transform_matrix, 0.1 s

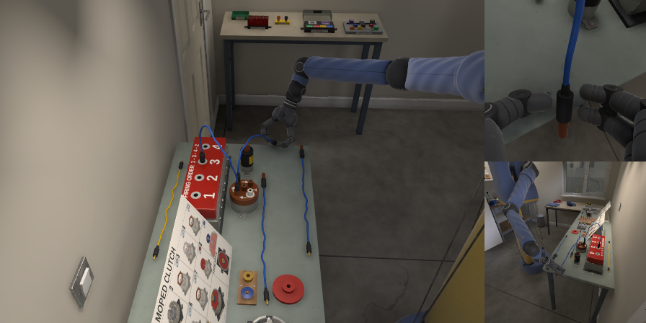R -135 -1011 21, 57 -7 -82, 7 -99 13, 31, tips 0 -27 159, 15 26 160, -15 26 160. Base. Camera 1105 -270 1193, -60 -44 -66, -59 81 -1
matrix: 0.822 0.066 0.566 -0.135 0.125 -0.990 -0.067 -1.011 0.556 0.126 -0.822 0.021; gripper: 0.031; thumb: 0.000 -0.027 0.159; index: 0.015 0.026 0.160; middle: -0.015 0.026 0.160
base: 0.000 0.000 0.000

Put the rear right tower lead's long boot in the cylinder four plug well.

matrix: 0.822 0.057 0.566 -0.136 0.118 -0.990 -0.071 -1.011 0.557 0.125 -0.821 0.022; gripper: 0.027; thumb: 0.000 -0.023 0.159; index: 0.015 0.022 0.160; middle: -0.015 0.022 0.160
